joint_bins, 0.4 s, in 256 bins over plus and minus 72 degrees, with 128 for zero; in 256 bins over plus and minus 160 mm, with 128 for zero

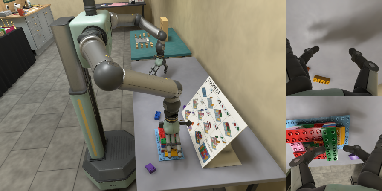R joints 98 77 -124 102 -64 -5 -155, 414 -488 831, 0 -2 -100, -1 -100 2, 40, tips 0 -30 130, 23 103 129, 0 28 131, -23 103 129. L joints 77 49 -99 104 -74 -13 -13, 475 259 820, 0 1 -100, 92 39 1, 76, tips 0 48 145, 23 -102 129, 0 -46 146, -23 -101 131. Torso joints 760. Base. Camera 273 -1119 1558, 3 82 -57, 100 -7 -6

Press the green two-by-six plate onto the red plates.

127 118 127 137 118 108 148 33 128 138 124 128 123 132 128 115 123 128 125 131 128 128 128 128 128 128 128 154 128 128 128 128 128 128 128 128 128 128 128 128 128 128 128 128
